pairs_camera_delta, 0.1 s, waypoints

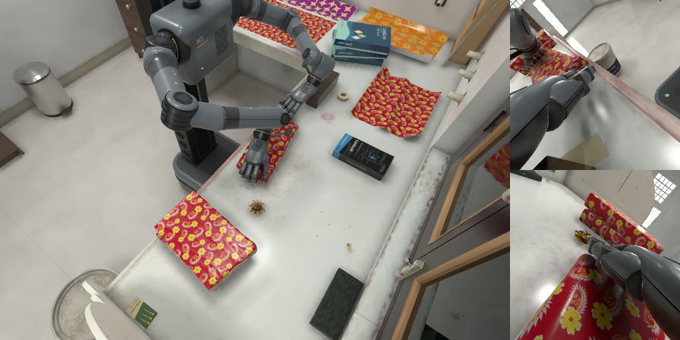R 10 18 1077, -3 75 66, -43 59 -69, 0, tips 66 95 80, 28 85 105, 6 85 111, -16 79 105. L 181 -268 1276, -5 59 80, 73 -53 44, 27, tips 58 -103 74, 33 -142 96, 6 -150 105, -22 -143 98. Camera 1759, 0 -55 -84

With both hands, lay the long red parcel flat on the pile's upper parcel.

R: position x=+2 y=-2 z=+2 rotation rx=+0.1 ry=-0.1 rz=-0.2 thumb thumb_x=-1 thumb_y=+2 thumb_z=-1 index index_x=+0 index_y=-3 index_z=+0 middle middle_x=+0 middle_y=+0 middle_z=+0 ring ring_x=+0 ring_y=+0 ring_z=+1 | L: position x=-3 y=+2 z=-1 rotation rx=-0.6 ry=+0.4 rz=+0.2 grip=+1 thumb thumb_x=+0 thumb_y=+0 thumb_z=+0 index index_x=+0 index_y=+0 index_z=+0 middle middle_x=+0 middle_y=-3 middle_z=-3 ring ring_x=+0 ring_y=+0 ring_z=+0
